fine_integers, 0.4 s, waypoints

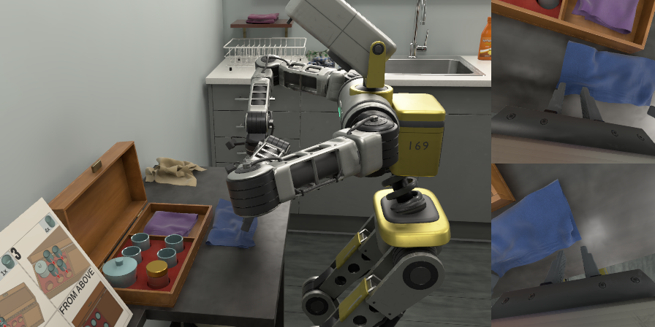R 330 -70 832, 0 0 -100, -14 -99 0, 30. L 337 121 835, 34 0 -94, 2 -100 1, 29. Base. Camera 178 1212 1452, 13 -91 -38, -99 -13 -3
32958,-6964,83184,-31326,2219,-56,2974,33689,12077,83546,30905,256,5499,2924,0,0,0

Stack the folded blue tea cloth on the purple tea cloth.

33052,-6841,83400,-31334,2223,-44,2975,33647,12502,83913,30911,-14,5345,2924,11,-5,-3
